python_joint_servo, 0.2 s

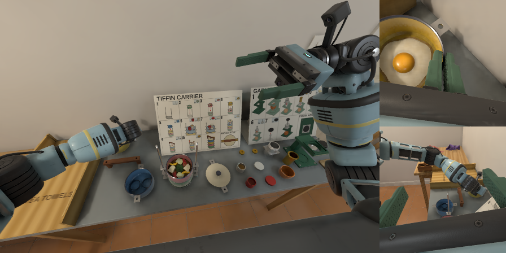R joints 70 40 -6 111 -56 79 -39, 430 -179 454, -2 99 -12, 99 4 17, 110. L joints 92 29 -90 76 -153 78 98, 674 274 51, 56 44 -70, 62 -79 0, 5. Torso joints 436. Base. Head -7 45. Camera 179 -10 570, 70 -9 -71, -13 -99 0
right.servo_j([1.217, 0.693, -0.103, 1.942, -0.981, 1.375, -0.688])
right.gripper.move(0.110)
left.servo_j([1.609, 0.501, -1.573, 1.321, -2.667, 1.363, 1.716])
left.gripper.move(0.005)
torso.move(0.436)
base.move(0.000, 0.000, 0.000)
head.move(-0.128, 0.784)

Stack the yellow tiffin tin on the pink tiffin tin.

right.servo_j([1.215, 0.693, -0.102, 1.943, -0.981, 1.374, -0.688])
left.servo_j([1.656, 0.528, -1.547, 1.384, -2.631, 1.424, 1.681])
left.gripper.move(0.000)
